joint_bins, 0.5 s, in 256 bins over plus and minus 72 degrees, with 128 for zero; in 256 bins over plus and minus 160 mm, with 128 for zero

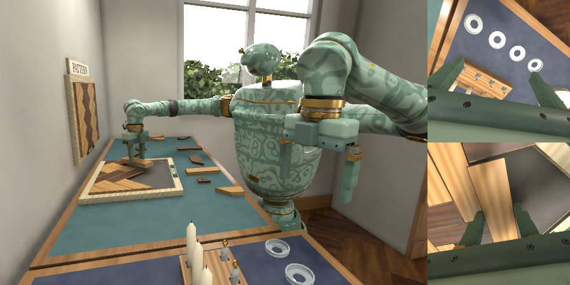R joints 95 54 -81 93 -132 113 66, 556 -324 65, 0 0 -100, -90 -43 0, 49. L joints 120 73 -86 94 152 -142 78, 482 456 213, -1 0 -100, 0 100 0, 110. Torso joints 212. Base. Camera 864 679 378, -57 -79 -23, -82 58 3

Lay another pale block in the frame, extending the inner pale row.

123 127 128 126 128 123 129 90 128 128 128 128 128 128 128 255 128 128 128 128
